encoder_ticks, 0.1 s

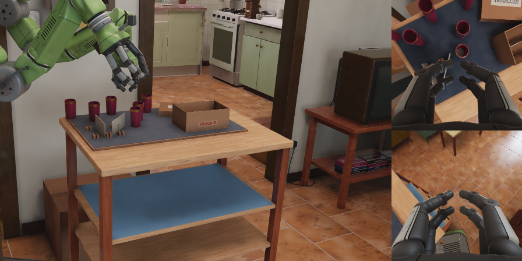R joints -3 -13 43 117 45 -139 153, 512 -208 333, 62 -10 -78, -20 -98 -2, 10, tips 18 -13 147, 18 13 146, -18 13 146, -18 -13 146. L joints 0 -28 51 99 51 -161 -114, 390 274 183, 4 31 -95, 100 6 7, 10, tips 18 13 147, 18 -13 147, -18 -13 146, -18 13 147. Torso joints 817. Base. Camera 725 -1422 618, -4 94 -33, 100 6 6
2011,1905,2536,3377,2561,461,3790,10,18,-13,147,18,13,146,-18,13,146,-18,-13,146,2045,1725,2628,3173,2626,219,745,10,18,13,147,18,-13,147,-18,-13,146,-18,13,147,817,0,0,2048

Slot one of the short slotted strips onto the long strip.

2011,1906,2535,3377,2561,462,3790,10,18,-13,146,18,13,147,-18,13,147,-18,-13,147,2019,1738,2507,3259,2564,277,634,10,18,13,147,18,-13,147,-18,-13,147,-18,13,147,817,0,0,2048
